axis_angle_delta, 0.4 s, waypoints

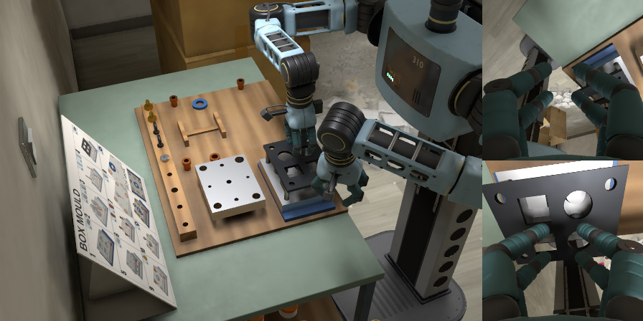R 383 -24 152, -5 0 -100, -19 -98 1, 28, tips 18 -22 131, 19 23 131, -19 23 131, -19 -22 131. L 410 202 212, -18 -17 -97, 70 -71 -1, 22, tips 19 19 131, 19 -19 131, -19 -19 131, -19 18 131. Base. Camera 872 857 1037, -26 -68 -68, -92 38 -4

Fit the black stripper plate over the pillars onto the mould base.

right position: -0.2 -3.2 0.5; rotation: 0.22 0.35 -0.91 39.8; gripper: 0.9; thumb: 0.0 0.6 -0.1; index: 0.0 -0.9 -0.2; middle: 0.0 -0.8 -0.2; ring: 0.0 0.8 -0.1
left position: -0.8 -7.2 -3.0; rotation: -0.46 0.31 0.83 25.4; gripper: 2.2; thumb: 0.0 0.0 0.0; index: 0.0 0.0 0.0; middle: 0.0 0.0 0.0; ring: 0.0 0.0 0.0
base: 0.0 0.0 0.0
